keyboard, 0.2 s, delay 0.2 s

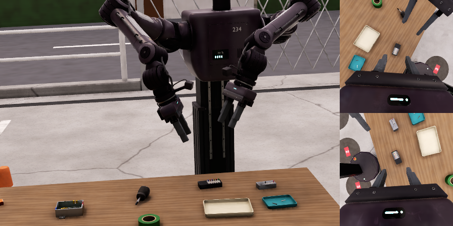R 27 549 1731, 42 91 -2, -15 5 -99, 56. L 161 515 1742, -44 88 -18, -46 -5 89, 51. Camera 730, -1 26 96, 100 4 0

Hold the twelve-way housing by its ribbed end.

R> d8 f2 s2 q4 l1 L> a8 f6 k1 e3 j2 x41
